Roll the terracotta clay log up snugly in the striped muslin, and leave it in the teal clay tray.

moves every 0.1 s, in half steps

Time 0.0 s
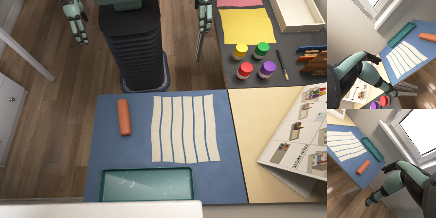C567 R434601365500600500512500401081t513490603i518589604m503590605e356558383 L524595365500600500488500599081t513510603i518411604m503410605e578578428

R499498502 L499496502
B503503497
B511510490
B520519482
B529527474
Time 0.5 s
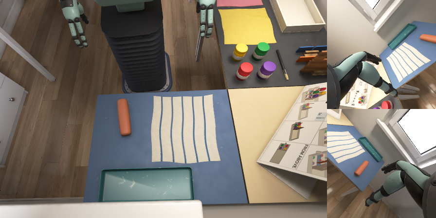C567 R435601360500600500508500400081t513490603i518589604m503590605e358558381 L525594357500600500492500600081t513510603i518411604m503410605e582578420

B538533467
R505498499 B543537463
B544539461
L497496505 B543538461
B540535464
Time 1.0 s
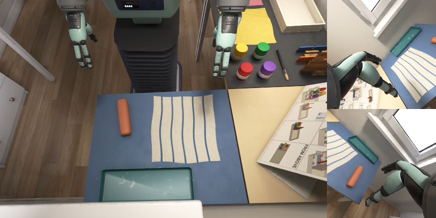C567 R443602341500600500493500400081t513490603i518589604m503590605e368558374 L532595324500600500507500600081t513510603i518411604m503410605e595578380

B534531470
B526524477
B516515486
B506506494
hold
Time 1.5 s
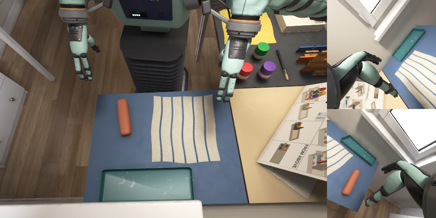C567 R445602332500600500487500401081t513490603i518589604m503590605e373558370 L532595310500600500513500599081t513510603i518411604m503410605e600578359

hold
hold
hold
hold
hold
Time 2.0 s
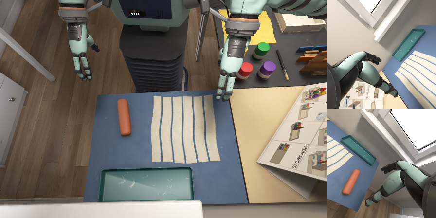C567 R445602332500600500487500401081t513490603i518589604m503590605e373558369 L532595310500600500513500599081t513510603i518411604m503410605e600578359

hold
hold
hold
R500500500 L500500500
R499514497e500512496 L499514497e501502503
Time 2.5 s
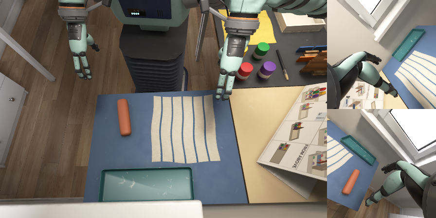C567 R444602333500600500487500401081t513490603i518589604m503590605e373558369 L532595311500600500513500599081t513510603i518411604m503410605e600578359

R498532499503500499500e499528490 L498532499e502512504
R498544499e498540487 L498544499502500501500e503526499
R498548499e497544485 L498546499e502534497
R499540502e497542485 L499540502e501538494
R501526505e500534488 L500526504e500532496
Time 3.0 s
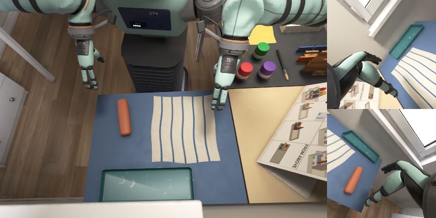C567 R444615332500600501487502401081t513490603i518589604m503590605e373568366 L532608310500600501513499599081t513510603i518411604m503410605e601585360

R501514510497500501500e500532491 L501512510498500499500e498534492
R500500509 L501498510e498522492
R500492504 Le499506495
hold
L499498506500500500500
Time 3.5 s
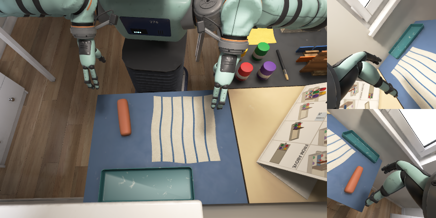C567 R444615333500600500487500401081t513490603i518589604m503590605e373571365 L532608311500600500513500599081t513510603i518411604m503410605e601589359

hold
L498500499
R501502503501500498500
R506504506506500494500
R515508511511500488500e497510494
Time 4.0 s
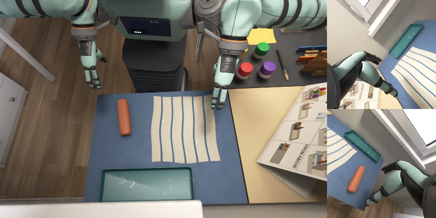C567 R446616334503600503487504401081t513490603i518589604m503590605e373572365 L532609311500600500513500599081t513510603i518411604m503410605e601589359

R522514515515500481500e497514494
R528518520522502473500e492520493
R536518525529504468500e493524489
R545516530535506463500e494526487
R554512535542510455500e492532486
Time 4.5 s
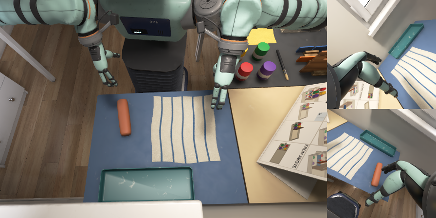C567 R457621341532590528489534406081t513490603i518589604m503590605e372577362 L532609311500600500513500599081t513510603i518411604m503410605e601589359

R561500539551516446500e491534488
R564486541559522441500e488540489
R567470536566528436500e488544489
R567450524575534432500e486550488
R561430507586542429500e487552490
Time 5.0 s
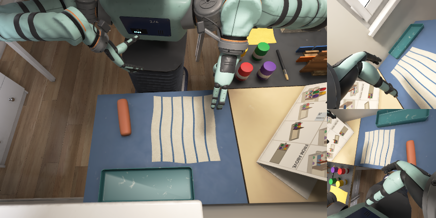C567 R475614350577538552501580440081t513490603i518589604m503590605e369587359 L532609311500600500513500599081t513510603i518411604m503410605e601589359

R549416482596550428500e486558492
R532408452606556427500e484562496
R510410418615560427500e485562498
R488424387618560431500e487560499
R469450369613562435500e491554500
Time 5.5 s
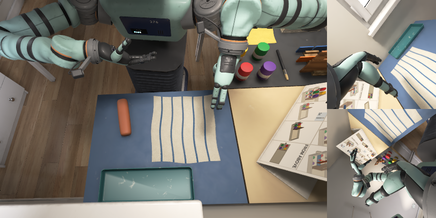C567 R481587326582446482557578526081t513490603i518589604m503590605e366601358 L532609311500600500513500599081t513510603i518411604m503410605e601589359

R456486362604566442500e493544501
R450524366595568455500
R444556376591566469500e504526493
R440574392590562475500e505524491
R440582411587558481500e510520487
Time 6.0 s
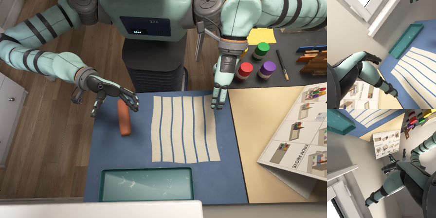C567 R467597292534472410593528526081t513490603i518589604m503590605e365608357 L532609311500600500513500599081t513510603i518411604m503410605e601589359

R445584434587550485500e513518485
R454588460586540487500e516518484
R463592484586534491500e516516484
R473588507583526496500e516516484
R482580527579518499500e515514486
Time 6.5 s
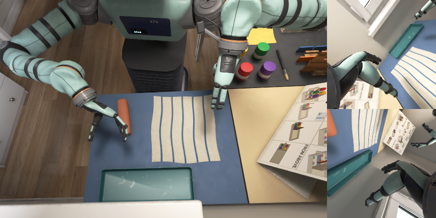C567 R453628284498554416600506502081t513490603i518589604m503590605e369613354 L532609311500600500513500599081t513510603i518411604m503410605e601589359

R488570541574512499500e515514486
R493558553571506501500e514516487
R496544560566500501500e514514487
R499528562560494500500e513512489
R502520561553490500500e513514489
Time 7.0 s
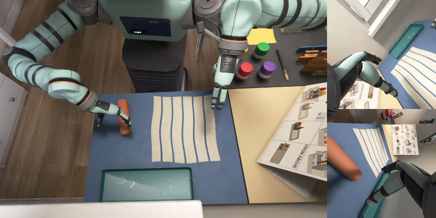C567 R452643300496593463600506504081t513490603i518589604m503590605e371617351 L532609311500600500513500599081t513510603i518411604m503410605e601589359

R502510557546490501500e512512491
R501504551539490499500e511512493
R500498544533488498500e508510493
R500494537527490497500e508508493
R500494528522492498500e507508495
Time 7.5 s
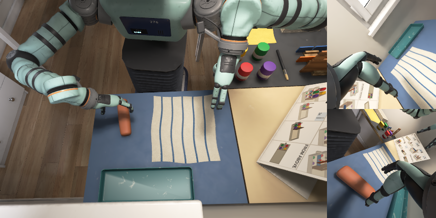C567 R452644313499600494599501515081t513490603i518589604m503590605e373619350 L532609311500600500513500599081t513510603i518411604m503410605e601589359

R500494521514492499500
R499496513508496498500
hold
R499496502502500501500
hold
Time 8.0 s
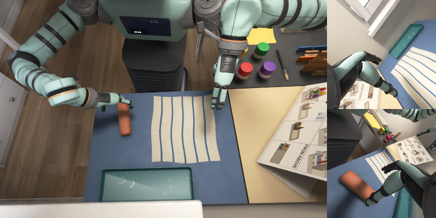C567 R452643315500600500598500518081t513490603i518589604m503590605e374620350 L532609311500600500513500599081t513510603i518411604m503410605e601589360

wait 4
R498496503
hold
R500496504
hold
hold
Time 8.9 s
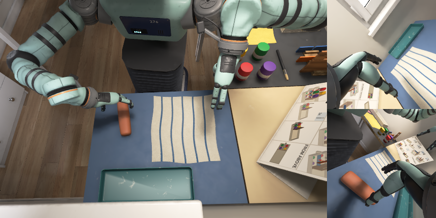C567 R452643316500600500598500518081t513490603i518589604m503590605e374619350 L532609311500600500513500599081t513510603i518411604m503410605e601589359

R499530502t500504501i500497501m500496500
R499562502498500499500t500506501m500498500
R499566502t500520504i500488503m500493501
R498556503t500504501i500498501m500499500
R500530504t500497500m500499500
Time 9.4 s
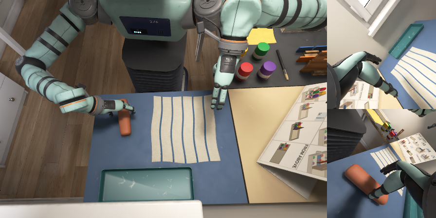C567 R452658316500600500598500518070t513501606i518582606m503585606e373628352 L532609311500600501513499599081t513510603i518411604m503410605e601589359

R501506503
hold
R499498502
R499500502t500502500i500499500m500498500
R499514502t500504500i500497500m500496500
R498530503m500495500
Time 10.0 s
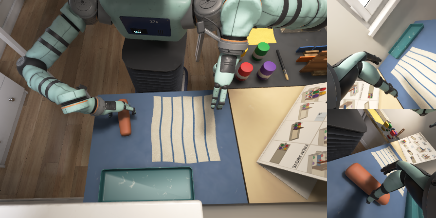C567 R452660316500600500598500518076t513495605i518583606m503584605e373630352 L532609311500600500513500599081t513510603i518411604m503410605e601589359

R498538503i500497500m500495500
R501538503t500502499i500497500
R501530503500500500500t500503500i500498500
R499520502t500518501i500489501m500494500
R499508502t500501500i500501500m500499500
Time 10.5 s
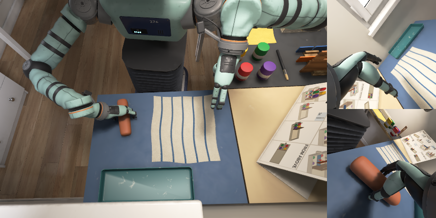C567 R452669316500600500598500518066t513500605i518579606m504579605e374636354 L532609311500600500513500599081t513510603i518411604m503410605e601589359

Rt500512500i500494500m500495500
Rt500492499i500504499m500502500
Rm500502500
Rt500498499i500502499m500497500 Lt500498501i500502501m500503500
Rt500508500i500494500m500490500 Lt500492501i500508501m500508500
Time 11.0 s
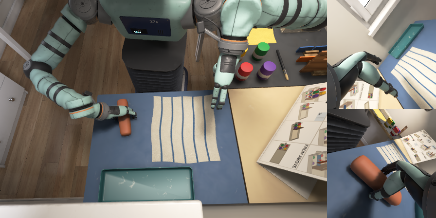C567 R452670316500600500598500518062t513502605i518577606m504577605e374636354 L532609311500600500513500599081t513510603i518411604m503411605e601589359

Rt500511500i500489500m500488500 Lt500489501i500511501m500512500
Rt500511500i500488500m500488500 Lt500488500i500512500m500512500
Rt500505500i500489500m500488500 Lt500488500i500511500m500512500
Rt500499500i500497500m500499500 Lt500488500i500511500m500512500
Rt501516498i500492499m500495498 Lt500494500i500503500m500502500
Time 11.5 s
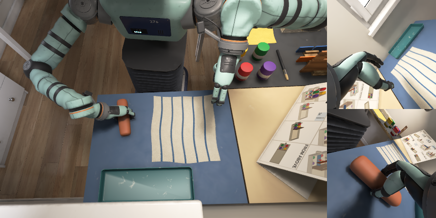C567 R452670316500600500598500518044t513508605i518566606m503565607e374636354 L532609311500600500513500599052t513493605i518429606m504428605e601589359

Rt503535491i499483496m500491496 Lt501480498i500512499m500506499
Rt504545483i499474492m500486495 Lt500497500i500503500m500504500
Lt500489498i500508499m500506499
Rt504544482i500471491m501482495 Lt499505500i500499500m500502500
Ri500470490
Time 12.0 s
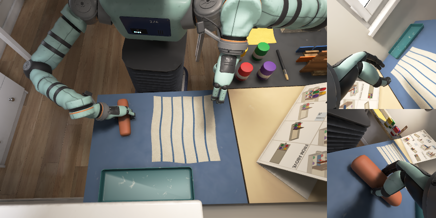C567 R452670316500600500598500518041t513512605i517566606m503566605e374636354 L532609311500600500513500599032t513481603i518437605m504435605e601589359

R499492502 L501498503t500506501
R501470503 L505504499500506500500
R506444501500504500500 L511512493500512500500i500499500
R524438498500520500500 L517518491498514499500
R545444494500536500500 L519522490498516499500
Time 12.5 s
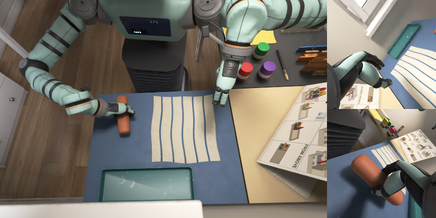C567 R454661315500600500599500512040t513513605i518565605m504565606e374631352 L534612309500600500520500598040t513487604i518435605m504435605e603589363

R560464493500548500500 L521526487499520502500
R567484492500554500500e531496474 L523530483499522502500
R569494491498556499500 L524532482500524500500
R570496490498556499500 L525534480500526500500
R570494490498556499500 L527534481500526500500
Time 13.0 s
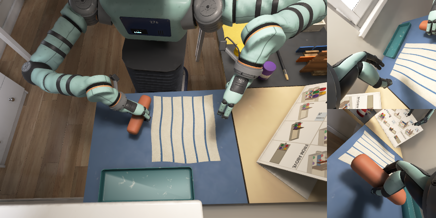C567 R471658312499600501594501467038t512514605i518565605m504565606e383627344 L540620304500600501539500592040t513487604i518435605m504435605e606589373

R569494491499558497500 L528534484500526500500
R569496491498558499500 L526534483497526501500
R569496491498556499500 L527534481497526501500
R569494491498556499500e588488472 L527536481498526499500
R568494490498556499500e596486477 L527534481498526499500
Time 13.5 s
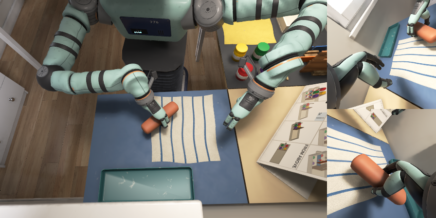C567 R492658309500600501560501420038t512514605i518565605m504565606e404621335 L549632298500600500562500578040t513487604i518435605m504435605e607588375

R568496490498556499500e602478482 L524532482500526500500
R569496491497558501500 L521530484500524500500
R569498491497558501500 L519526488498520499500
R564504493497554501500 L518522489498518499500
R544524495498538499500 L515518490500516500500
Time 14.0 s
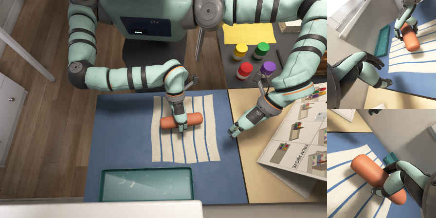C567 R511659305499600501510501400038t512514605i518565605m504565606e434614333 L555641293499600500578501563040t513487604i518435605m504435605e607592371

R523540499497520498500 L511516493500514500500
R506528501 L505508496
R499506502498502499500
hold
L498496503498500499500
